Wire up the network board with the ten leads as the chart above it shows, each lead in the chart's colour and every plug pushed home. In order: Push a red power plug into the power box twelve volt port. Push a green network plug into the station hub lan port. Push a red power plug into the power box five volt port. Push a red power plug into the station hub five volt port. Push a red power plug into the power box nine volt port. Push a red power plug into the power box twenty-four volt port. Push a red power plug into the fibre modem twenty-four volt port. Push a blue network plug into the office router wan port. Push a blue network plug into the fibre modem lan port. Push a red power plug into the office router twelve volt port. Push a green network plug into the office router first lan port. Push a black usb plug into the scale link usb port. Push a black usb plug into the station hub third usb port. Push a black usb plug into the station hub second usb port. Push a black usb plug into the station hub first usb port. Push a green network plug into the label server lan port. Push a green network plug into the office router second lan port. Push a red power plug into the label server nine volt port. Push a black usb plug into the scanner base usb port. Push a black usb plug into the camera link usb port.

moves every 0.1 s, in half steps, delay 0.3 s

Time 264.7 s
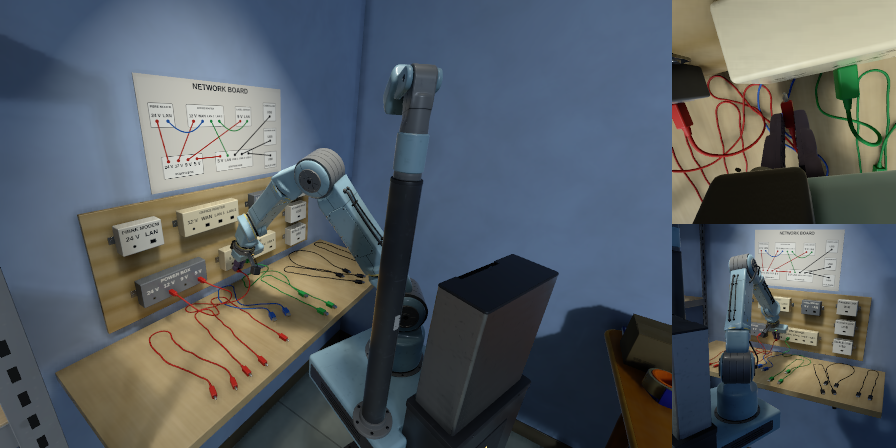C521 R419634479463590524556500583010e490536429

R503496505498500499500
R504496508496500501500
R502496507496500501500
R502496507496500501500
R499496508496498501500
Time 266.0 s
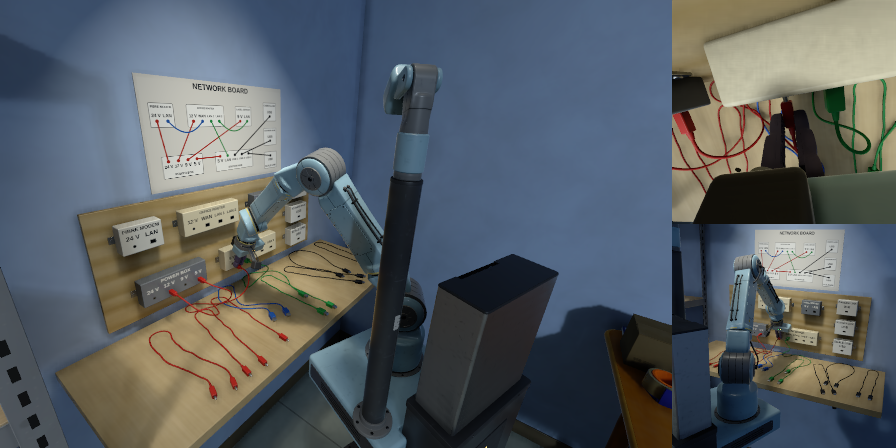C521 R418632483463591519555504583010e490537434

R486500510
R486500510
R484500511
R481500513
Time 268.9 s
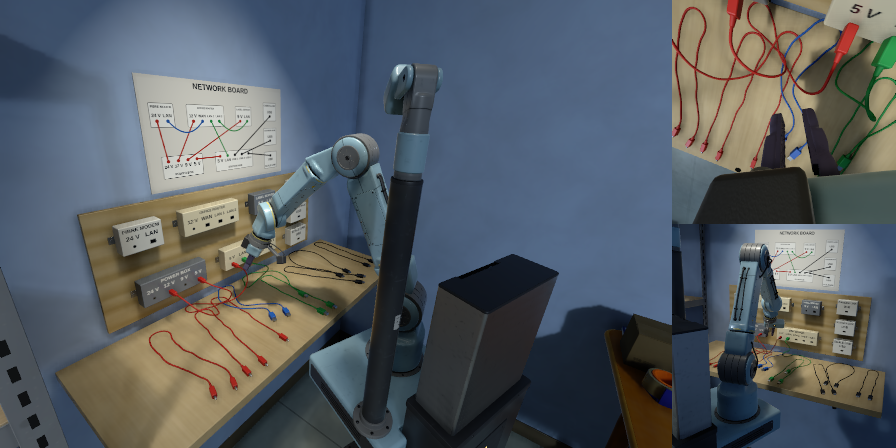C521 R434624461459591493491503600019e513525440

R528510423500424500500
R525512424500426500500
R523514423498426499500
R523516423498426499500
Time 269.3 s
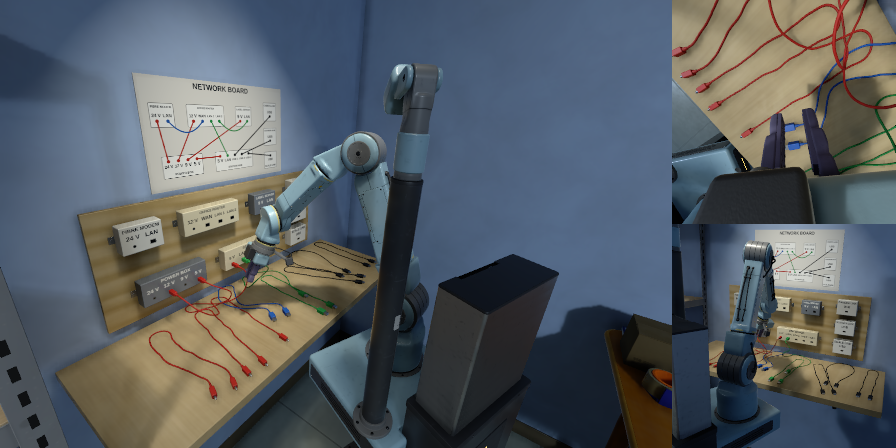C521 R441626444468591473438502578019e517525442

R520518427500426500500e472512503
R518520428499426502500e464514501
R516522427499426502500
R516526432500428500500
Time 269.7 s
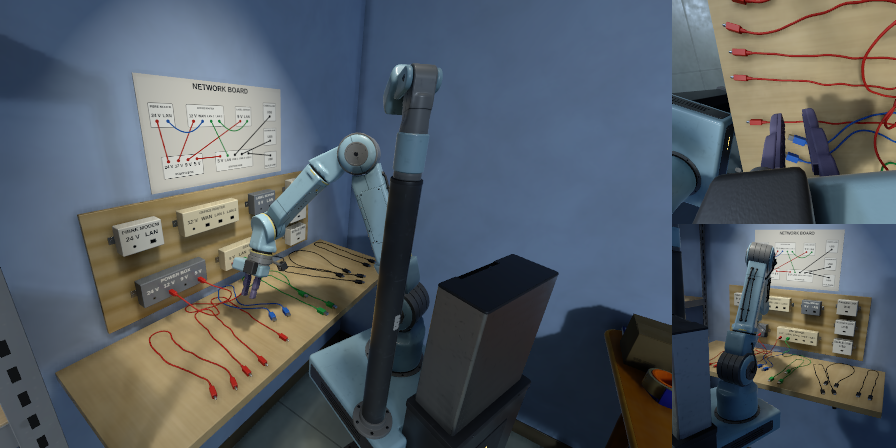C521 R446629427488591460405502533019e512527444

R514530433500428500500
R511536434498426499500
R509540442498430499500
R508544452499436502500
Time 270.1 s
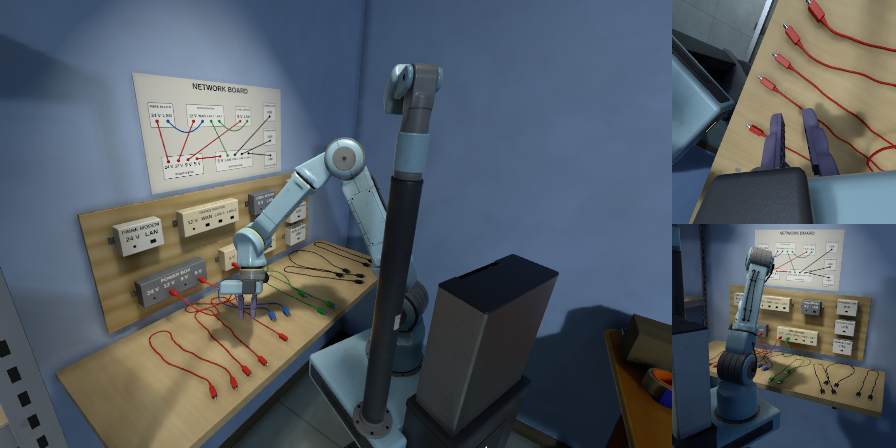C521 R449635411510591460403501477019e502531444

R505544466499448502500
R503542478500466500500
R502536488500480500500
R501522496
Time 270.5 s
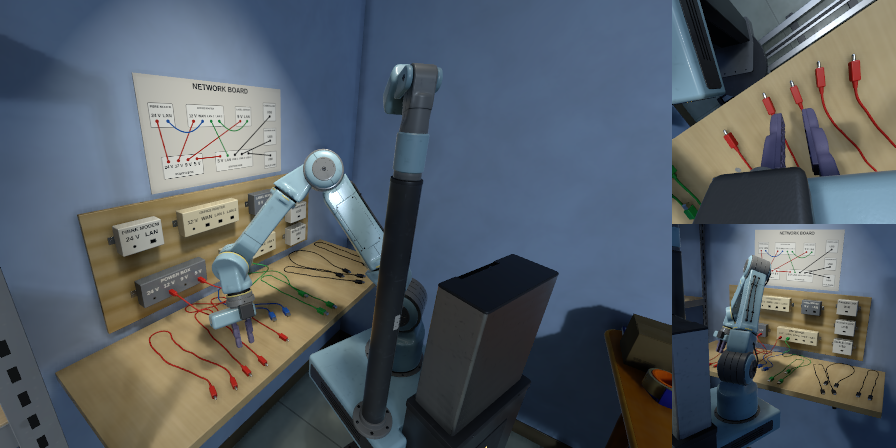C521 R451644401528591468425500434019e489540443

R500510500500498500500
hold
hold
R500500500
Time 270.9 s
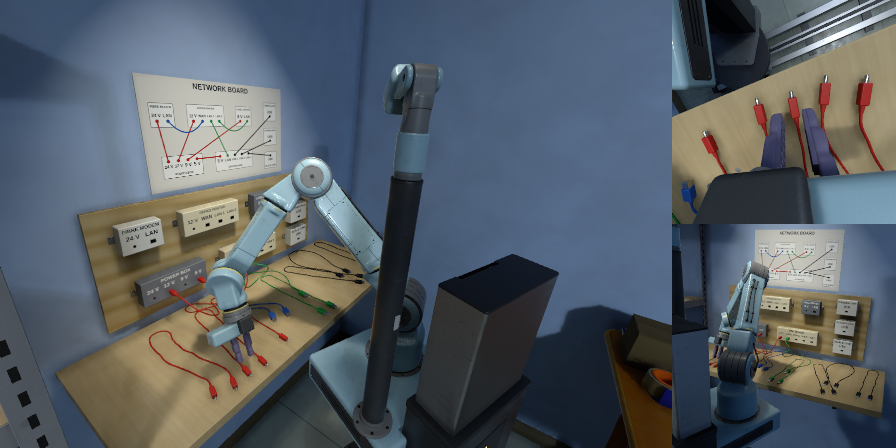C521 R451650399531591471432500427019e484544443

hold
R500502500
R501506498
R499516497
R499528497e483514494
R498536499e478518495
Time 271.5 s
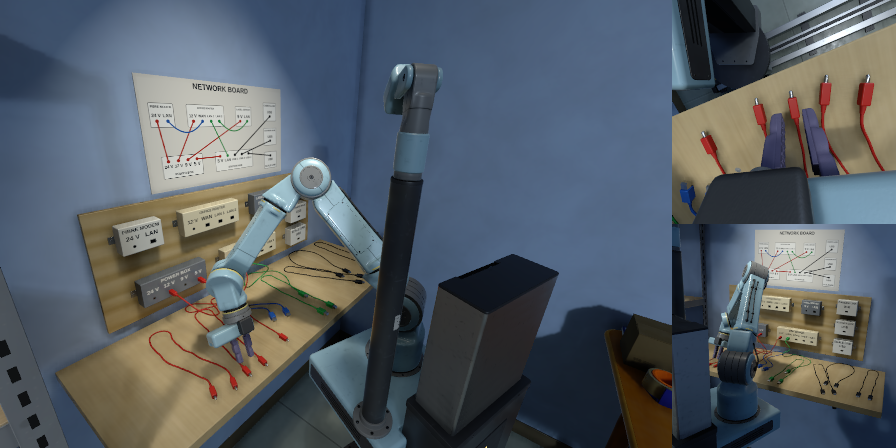C521 R451650399531591471432500427019e484544442

R500534500
R500526500
R500516500
R500506500500500500481
